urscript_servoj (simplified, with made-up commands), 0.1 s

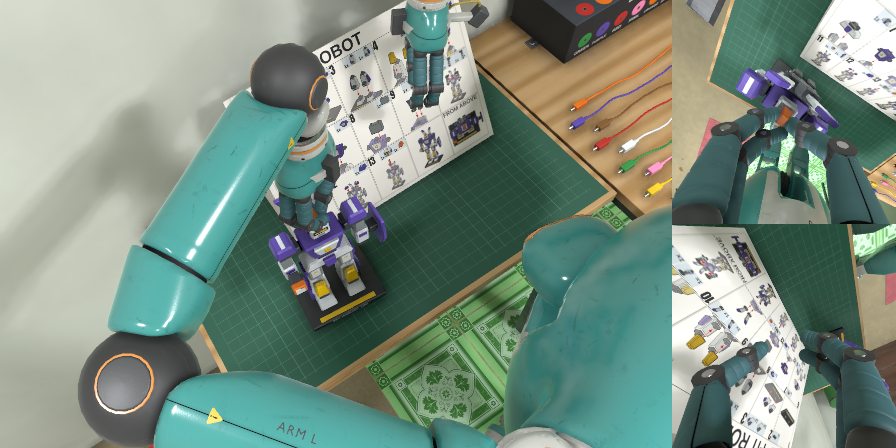R joints 92 55 -62 94 -79 92 95, 482 -124 232, -3 16 -99, -81 57 12, 34, tips 0 -26 146, 12 25 147, -12 25 146. L joints 100 56 -68 106 -78 99 -1, 425 133 257, -1 6 -100, 28 -96 -6, 0, tips 0 9 145, 12 -11 148, -12 -3 144. Torso joints 477. Base. Camera 92 311 898, 41 -25 -88, -69 -72 -12
right: servoj([1.5972, 0.9549, -1.0859, 1.6367, -1.3869, 1.6058, 1.6621])
right: rq_move(186)
right: set_thumb([0.000, -0.026, 0.146])
right: set_index([0.012, 0.025, 0.147])
right: set_middle([-0.012, 0.025, 0.146])
left: servoj([1.7431, 0.9783, -1.1790, 1.8457, -1.3609, 1.7296, -0.0222])
left: rq_move(255)
left: set_thumb([0.000, 0.009, 0.145])
left: set_index([0.012, -0.011, 0.148])
left: set_middle([-0.012, -0.003, 0.144])
set_torso([0.477])
set_base([0.000, 0.000, 0.0000])

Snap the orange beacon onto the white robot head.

right: servoj([1.5985, 0.9552, -1.0854, 1.6374, -1.3868, 1.6064, 1.6628])
right: rq_move(187)
right: set_thumb([0.000, -0.025, 0.145])
right: set_index([0.012, 0.026, 0.147])
right: set_middle([-0.012, 0.025, 0.147])
left: servoj([1.7478, 0.9826, -1.2030, 1.8527, -1.3637, 1.7072, -0.0235])
left: set_thumb([0.000, 0.002, 0.142])
left: set_index([0.012, 0.001, 0.143])
left: set_middle([-0.012, -0.002, 0.144])
